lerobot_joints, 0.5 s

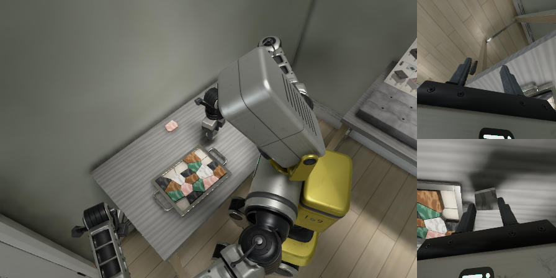R joints 95 66 -111 130 81 -76 74, 326 -242 869, 0 0 -100, -16 -99 0, 44. L joints 76 55 -82 97 -98 89 -120, 460 279 883, -1 0 -100, 32 -95 0, 59. Torso joints 390. Base. Camera 113 392 1766, 20 -54 -82, -94 -35 0
{"right_j1.pos": 95.5, "right_j2.pos": 65.7, "right_j3.pos": -111.3, "right_j4.pos": 130.0, "right_j5.pos": 81.0, "right_j6.pos": -76.3, "right_j7.pos": 74.5, "right_grip.pos": 40, "left_j1.pos": 76.5, "left_j2.pos": 54.9, "left_j3.pos": -81.5, "left_j4.pos": 96.9, "left_j5.pos": -97.9, "left_j6.pos": 88.7, "left_j7.pos": -119.7, "left_grip.pos": 53, "t1.pos": 389.6, "forward.pos": 0.0, "left.pos": 0.0, "turn_left.pos": 0.0}

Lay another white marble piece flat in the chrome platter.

{"right_j1.pos": 94.5, "right_j2.pos": 38.3, "right_j3.pos": -109.1, "right_j4.pos": 125.1, "right_j5.pos": 83.3, "right_j6.pos": -74.5, "right_j7.pos": 35.7, "right_grip.pos": 31, "left_j1.pos": 76.5, "left_j2.pos": 55.0, "left_j3.pos": -81.5, "left_j4.pos": 96.9, "left_j5.pos": -97.8, "left_j6.pos": 88.7, "left_j7.pos": -119.7, "left_grip.pos": 53, "t1.pos": 389.0, "forward.pos": 0.0, "left.pos": 0.0, "turn_left.pos": 0.0}
